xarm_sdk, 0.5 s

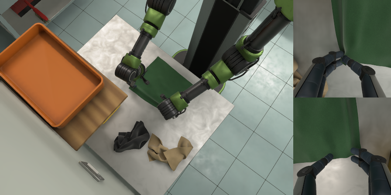R 406 -145 854, 3 0 -100, 100 -4 3, 43, tips 0 -31 145, 12 29 146, -12 29 146. L 420 102 850, 8 0 -100, -100 4 -8, 0, tips 0 8 145, 12 -5 146, -12 -3 146. Base. Camera 729 210 2141, -21 -19 -96, -66 75 0
right.set_servo_cartesian([406.1, -145.0, 854.2, 178.0, 0.2, 87.5])
right.set_gripper_position(287)
right.move_thumb(0.0, -30.6, 145.3)
right.move_index(11.5, 29.2, 146.4)
right.move_middle(-11.5, 29.0, 146.3)
left.set_servo_cartesian([420.4, 102.4, 849.9, -175.4, 0.0, -92.0])
left.set_gripper_position(0)
left.move_thumb(0.0, 7.7, 144.8)
left.move_index(11.5, -4.7, 146.2)
left.move_middle(-11.5, -3.0, 146.1)
base.move(0.0, 0.0, 0.0)

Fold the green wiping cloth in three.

right.set_servo_cartesian([404.6, -144.3, 855.1, 179.1, 0.1, 87.5])
right.set_gripper_position(288)
right.move_thumb(0.0, -31.1, 145.4)
right.move_index(11.5, 29.3, 146.4)
right.move_middle(-11.5, 29.7, 146.3)
left.set_gripper_position(2)
left.move_thumb(0.0, -16.5, 130.9)
left.move_index(11.5, 14.0, 136.5)
left.move_middle(-11.5, 15.1, 135.9)
base.move(0.1, 0.0, 0.0)
